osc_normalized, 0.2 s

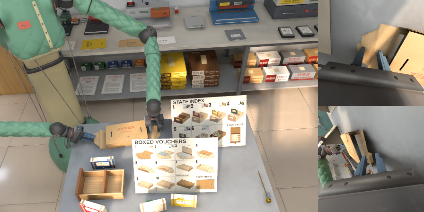R 629 14 33, 35 74 -57, -24 -52 -82, 26. L 789 359 14, -2 -3 -100, -42 -91 4, 36. Base. Camera 1770 -182 1372, -60 36 -72, 56 83 -5

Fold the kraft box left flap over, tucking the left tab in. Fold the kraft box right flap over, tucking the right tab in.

[0.014, 0.033, 0.008, 0.000, 0.000, 0.000, 0.53, 0.000, 0.002, -0.001, 0.000, 0.000, 0.000, 0.34, 0.000, 0.000, 0.000]
